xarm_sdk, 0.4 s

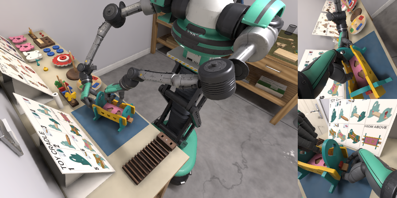R 455 -258 46, -23 67 -70, 94 33 0, 20, tips 15 22 124, 15 72 125, 6 43 74, -10 39 65, -21 38 58. L 415 -157 123, 25 8 -96, -35 94 -1, 18, tips 15 -24 124, 15 -70 126, 7 -44 74, -10 -40 66, -22 -39 60. Base. Camera 721 341 747, -52 -46 -72, -71 71 6
right.set_servo_cartesian([454.7, -257.7, 45.9, -179.9, -45.5, 109.0])
right.set_gripper_position(180)
right.move_thumb(14.8, 22.1, 124.2)
right.move_index(15.0, 71.8, 125.1)
right.move_middle(6.3, 43.1, 73.8)
right.move_ring(-9.7, 39.5, 65.4)
right.move_little(-21.3, 38.4, 58.4)
left.set_servo_cartesian([415.2, -157.2, 123.2, -179.5, 15.5, -159.7])
left.set_gripper_position(161)
left.move_thumb(14.6, -24.0, 124.3)
left.move_index(15.3, -70.4, 125.7)
left.move_middle(6.6, -44.0, 74.4)
left.move_ring(-10.1, -39.9, 66.1)
left.move_little(-21.5, -38.9, 59.8)
base.move(0.0, 0.0, 0.0)

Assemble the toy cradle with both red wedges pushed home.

right.set_servo_cartesian([444.1, -290.3, 78.5, -179.9, -45.4, 109.0])
right.set_gripper_position(184)
right.move_thumb(14.6, 21.9, 124.2)
right.move_index(14.8, 71.5, 125.1)
right.move_middle(6.2, 43.3, 74.1)
right.move_ring(-9.7, 40.3, 65.4)
right.move_little(-21.1, 39.2, 58.8)
left.set_servo_cartesian([377.3, -97.5, 184.5, -179.7, 15.4, -159.7])
left.set_gripper_position(157)
left.move_thumb(14.8, -23.8, 124.3)
left.move_index(15.3, -69.7, 125.7)
left.move_middle(6.6, -44.0, 74.6)
left.move_ring(-10.1, -39.9, 66.2)
left.move_little(-21.3, -38.9, 59.8)
base.move(0.1, -0.2, 0.0)
